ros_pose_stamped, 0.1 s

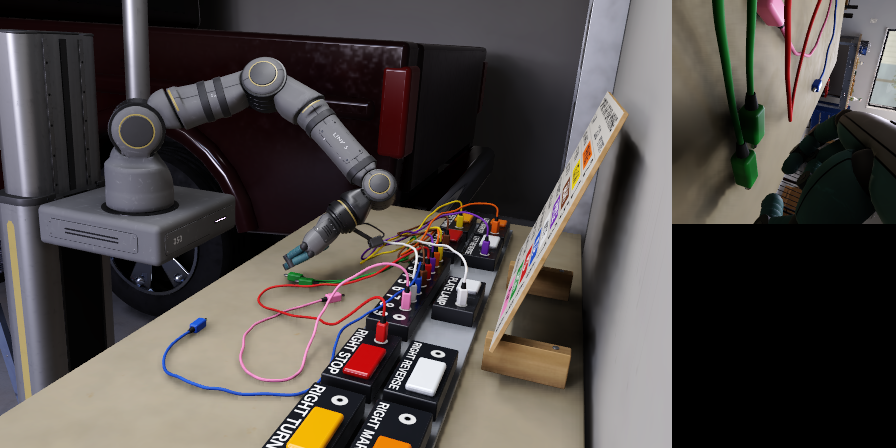R 399 -14 30, -72 3 -69, -4 -100 0, 11, tips 15 23 91, 14 57 91, 6 37 62. Base. Camera 821 -965 432, -32 90 -29, 94 35 6
pose: {position: {x: 0.3991, y: -0.0138, z: 0.0300}, orientation: {x: -0.919, y: 0.019, z: 0.393, w: 0.009}}
gripper: {position: 0.0113}
thumb: {thumb_x: 0.0145, thumb_y: 0.0227, thumb_z: 0.0907}
index: {index_x: 0.0143, index_y: 0.0565, index_z: 0.0914}
middle: {middle_x: 0.0055, middle_y: 0.0367, middle_z: 0.0620}
base: {forward: 0.0000, left: 0.0000, turn_left: 0.000}

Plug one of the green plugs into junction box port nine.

pose: {position: {x: 0.3982, y: -0.0152, z: 0.0095}, orientation: {x: -0.918, y: -0.001, z: 0.396, w: 0.002}}
gripper: {position: 0.0117}
thumb: {thumb_x: 0.0143, thumb_y: 0.0227, thumb_z: 0.0900}
index: {index_x: 0.0142, index_y: 0.0572, index_z: 0.0914}
middle: {middle_x: 0.0055, middle_y: 0.0367, middle_z: 0.0621}
base: {forward: 0.0000, left: 0.0001, turn_left: 0.000}
